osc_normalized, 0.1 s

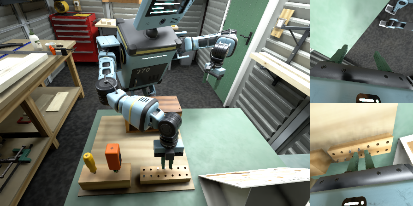R 698 -210 878, 19 -8 -98, 40 92 1, 19. L 417 261 997, 0 0 -100, -100 -5 0, 80. Base. Camera 941 -423 1461, -68 39 -63, 47 88 4

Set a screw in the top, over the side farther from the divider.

[-0.005, -0.018, -0.031, 0.000, 0.000, 0.000, 0.65, 0.000, 0.000, 0.000, 0.000, 0.000, 0.000, -0.45, 0.000, 0.000, 0.000]
